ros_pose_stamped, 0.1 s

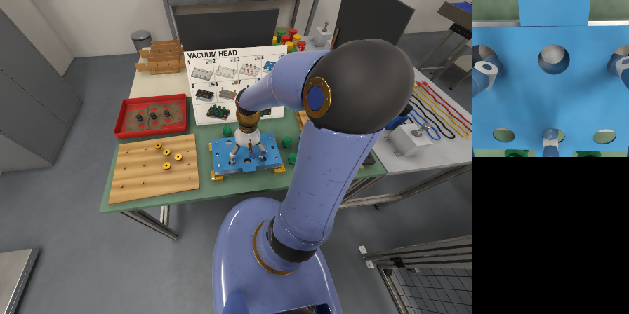R 390 40 50, -2 -2 -100, 51 86 -3, 96, tips 0 -56 148, 52 32 147, -43 25 147. Base. Head -9 57. Camera 9 141 635, 53 -8 -84, -15 -99 0
pose: {position: {x: 0.3899, y: 0.0400, z: 0.0501}, orientation: {x: -0.264, y: -0.964, z: 0.014, w: 0.007}}
gripper: {position: 0.0957}
thumb: {thumb_x: 0.0000, thumb_y: -0.0563, thumb_z: 0.1477}
index: {index_x: 0.0523, index_y: 0.0319, index_z: 0.1473}
middle: {middle_x: -0.0430, middle_y: 0.0254, middle_z: 0.1468}
base: {forward: 0.0000, left: 0.0000, turn_left: 0.000}
head: {pan: -0.150, tilt: 1.001}

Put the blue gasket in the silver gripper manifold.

pose: {position: {x: 0.3899, y: 0.0400, z: 0.0505}, orientation: {x: -0.265, y: -0.964, z: 0.014, w: 0.006}}
gripper: {position: 0.0984}
thumb: {thumb_x: 0.0000, thumb_y: -0.0663, thumb_z: 0.1467}
index: {index_x: 0.0573, index_y: 0.0349, index_z: 0.1473}
middle: {middle_x: -0.0500, middle_y: 0.0294, middle_z: 0.1468}
base: {forward: 0.0000, left: -0.0001, turn_left: 0.000}
head: {pan: -0.149, tilt: 0.999}
